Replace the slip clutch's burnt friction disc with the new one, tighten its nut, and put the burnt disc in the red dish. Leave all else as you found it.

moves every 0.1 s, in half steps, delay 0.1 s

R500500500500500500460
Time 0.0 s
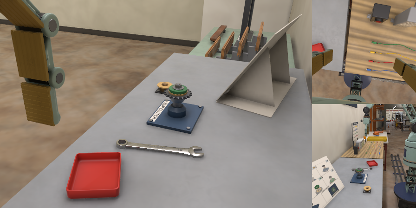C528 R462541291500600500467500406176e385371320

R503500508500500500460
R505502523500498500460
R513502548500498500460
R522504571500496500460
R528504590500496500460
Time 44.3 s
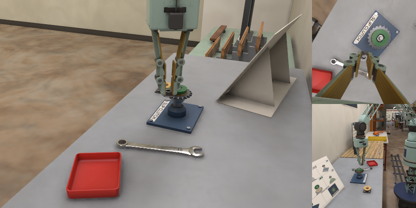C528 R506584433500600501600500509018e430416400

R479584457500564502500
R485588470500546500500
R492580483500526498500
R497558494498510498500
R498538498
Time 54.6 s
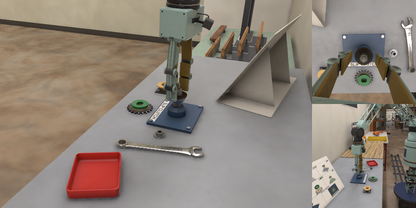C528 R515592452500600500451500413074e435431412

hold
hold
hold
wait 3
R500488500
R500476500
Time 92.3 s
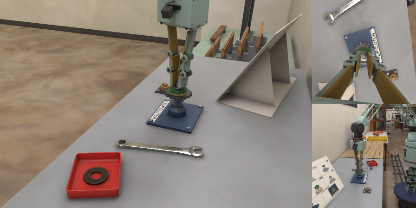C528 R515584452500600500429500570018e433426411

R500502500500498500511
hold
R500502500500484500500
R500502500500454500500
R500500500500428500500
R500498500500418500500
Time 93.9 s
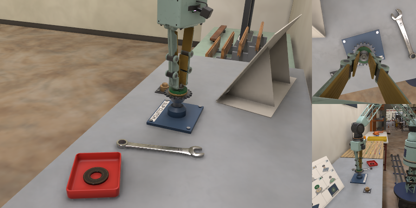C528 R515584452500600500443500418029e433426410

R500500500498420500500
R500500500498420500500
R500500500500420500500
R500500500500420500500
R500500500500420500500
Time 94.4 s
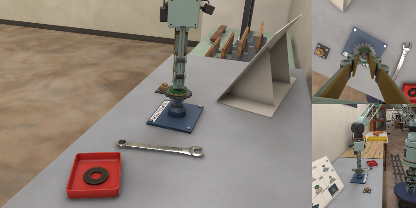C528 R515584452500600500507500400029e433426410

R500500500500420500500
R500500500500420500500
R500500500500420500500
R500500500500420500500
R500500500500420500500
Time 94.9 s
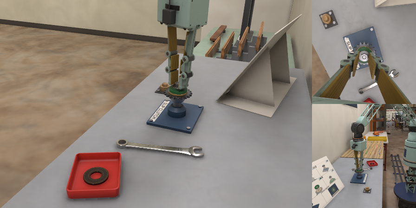C528 R515584452500600500578500437029e433426410

R500500500500418500500
R500500500500418500500
R500500500500420500500
R500500500500420500500
R500500500500420500500
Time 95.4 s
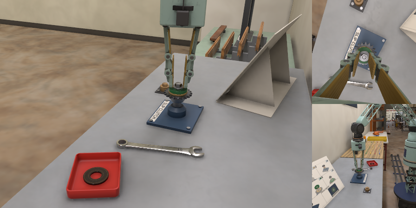C528 R515584452500600500600500500029e433426410

R500500500500420500500
R500500500500420500500
R500500500500420500500
R500500500500420500500
R500500500500424498500
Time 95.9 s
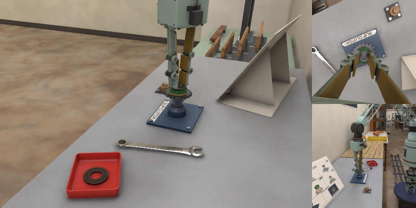C528 R515584452499600500573500569029e433426410

R500502500500430500500
R500500500500444500480
R502500500500468500500
R500500500500502500500
R500500500500544500500
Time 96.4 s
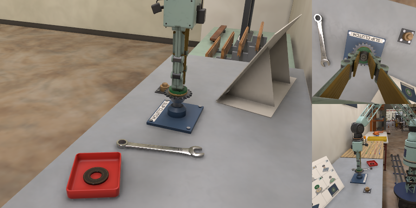C528 R515584452500600500525500597022e433426410

R500500500500574500500
R500500500500584500500
R500500500500584500500
R500500500500584500500
R500500500500586500500
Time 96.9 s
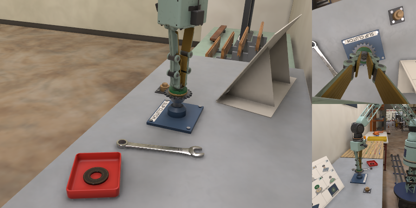C528 R515584452500600500581500559018e433426410

R500500500500584500500
R500500500500584500500
R500500500500584500500
R500500500500584500500
R500500500500584500500
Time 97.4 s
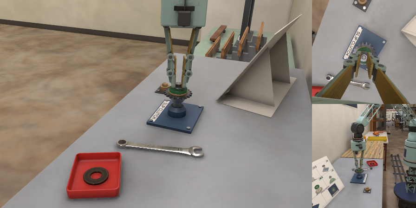C528 R515584452500600500599500484018e433426410

R500500500500584500500
R500500500500584500500
R500500500500582500500
R500500500500584500500
R500500500500584500500
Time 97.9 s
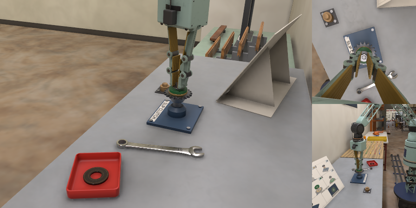C528 R515584452500600500565500424018e433426410

R500500500500584500500
R500500500500584500500
R500500500500584500500
R500500500500584500500
R500500500500584500500
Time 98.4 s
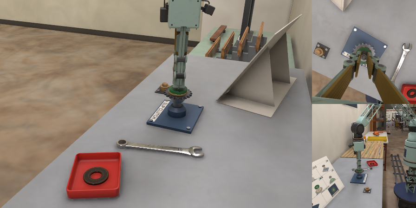C528 R515584452500600500493500400018e433426410

R500500500500584500500
R500500500500584500500
R500500500500584500500
R500500500500584500500
R500500500500584500500
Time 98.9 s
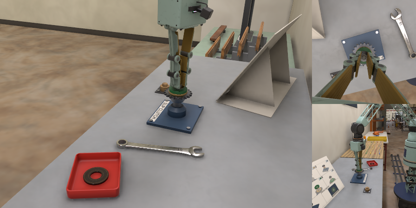C528 R515585452500600500424500435018e433426411

R500500500500584500500
R500500500500584500500
R500500500500582500500
R500500500500582500500
R500500500500584500500
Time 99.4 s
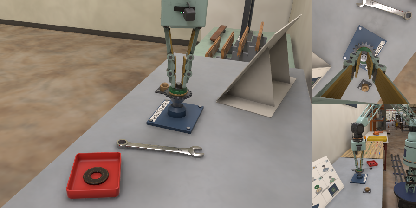C528 R515585452500600500401500514018e433427411

R500500500500580500500
R500500500500570500500
R500500500500554500500
R500500500500528500500
hold
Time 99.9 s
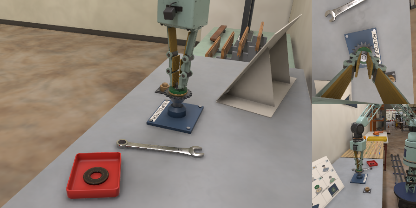C528 R515585452500600500428500570018e433427411

hold
R500500500500498500511
R500500500500490500500
R500500500500464500500
R500500500500436500500
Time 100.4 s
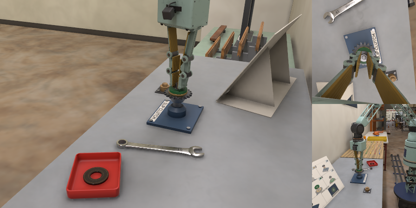C528 R515585452500600500425500566022e433427411

R500500500500420500500
R500500500500418500500
R500500500500420500500
R500500500500420500500
R500498500500420500500
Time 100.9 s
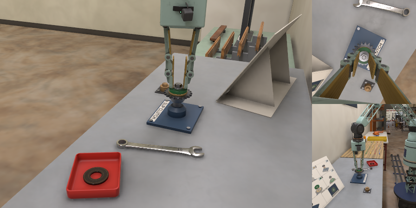C528 R515585452500600500400500492029e433426411

R500498500500418500500
R500500500500420500500
R500502500500420500500
R500500500500420500500
R500500500500418500500
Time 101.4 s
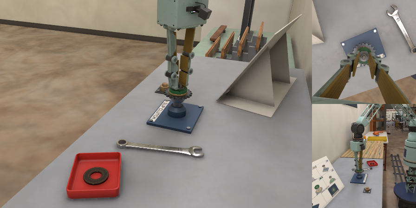C528 R515585452500600500428500431029e433426411

R500500500500420500500
R500500500500420500500
R500498500500420500500
R500500500500420500500
R500500500500420500500
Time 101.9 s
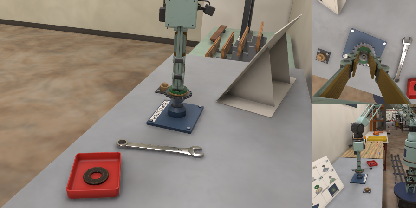C528 R515584452500600500502500400029e433426410

R500500500500420500500
R502500500500420500500
R502500500500420500500
R500500500500420500500
R498500500500420500500
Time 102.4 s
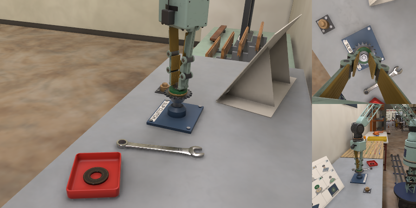C528 R516585452500600500564500423029e433426410

R500500500500420500500
R500500500500420500500
R500500500500418500500
R500500500500420500500
R500500500500420500500
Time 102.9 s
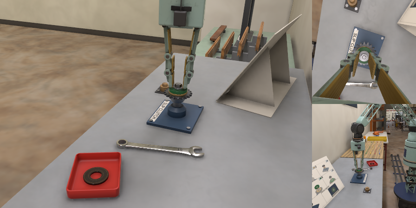C528 R515585452500600500599500489029e433426410

R500500500500420500500
R500500500500420500500
R500500500500420500500
R500500500500420498500
R500500500500420498500
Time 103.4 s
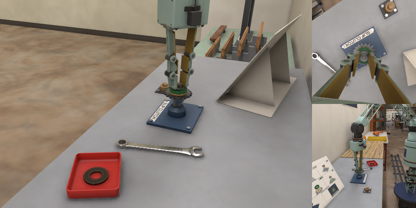C528 R515584452500600500580500559029e433427410

R500500500500422500500
R500500500500428500500
R500500500500438500480
R500500500500462500500
R500500500500490500500
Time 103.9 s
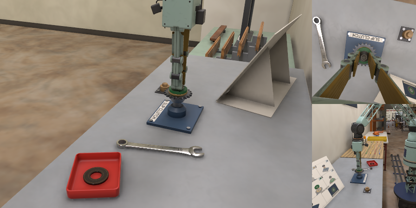C528 R515585452500600500528500596023e433426410

R500500500500532500500
R500500500500566500500
R500500500500582500500
R500500500500586500500
R500500500500584500500
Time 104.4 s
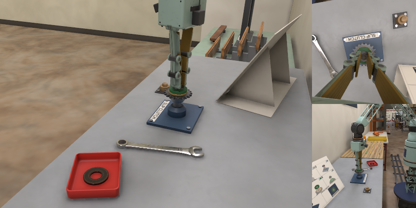C528 R515585452500600500567500574018e433426410

R500500500500584500500
R500500500500584500500
R500500500500584500500
R500500500500584500500
R500500500500584500500
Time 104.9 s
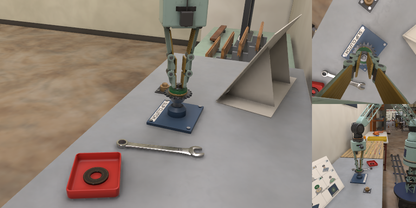C528 R515585452500600500600500505018e433426411

R500500500500584500500
R500500500500584500500
R500500500500582500500
R500500500500584500500
R500500500500584500500
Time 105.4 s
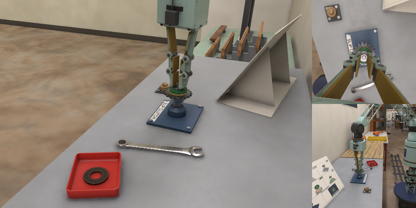C528 R515585452500600500569500427018e433426411

R500500500500584500500
R500500500500584500500
R500500500500584500500
R500500500500584500500
R500500500500582500500
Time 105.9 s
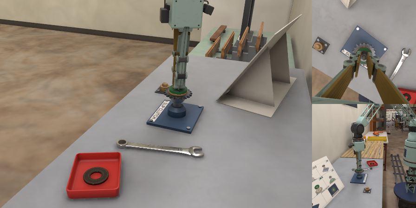C528 R516585452500600500505500400018e433427411

R500500500500584500500
R500500500500584500500
R500500500500584498500
R500500500500584498500
R500500500500584500500
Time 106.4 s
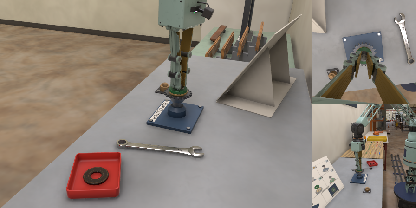C528 R515585452501600499428500431018e433426411

R500500500502584502500
R500500500502584500500
R500500500500584498500
R500500502500584500500
R500500502500584500500
